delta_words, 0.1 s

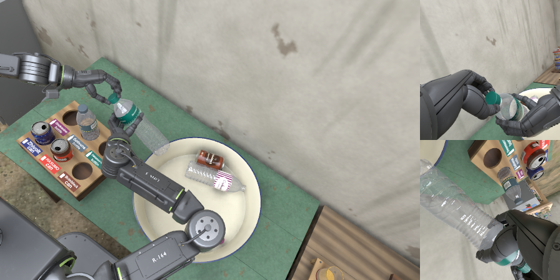R -95 800 522, 46 -7 89, -67 63 39, 51, tips 14 9 105, 18 73 106, 4 72 106, -10 72 103, -23 79 90. L -153 730 529, 60 77 -19, -73 44 -52, 22, tips 13 -21 104, 18 -56 105, 3 -56 105, -11 -51 102, -24 -53 92. Base. Camera 1119, 16 86 49, 98 -18 0

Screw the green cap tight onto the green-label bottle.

R up 1 tipaway 0 close 15t500523497i499489500m500491499r500494499l500499501 L right 1 up 1 away 3 tipaway 12 cw 16 tipright 5 close 15t502474490i499517494m501509497r500499500l500499500 B500500500
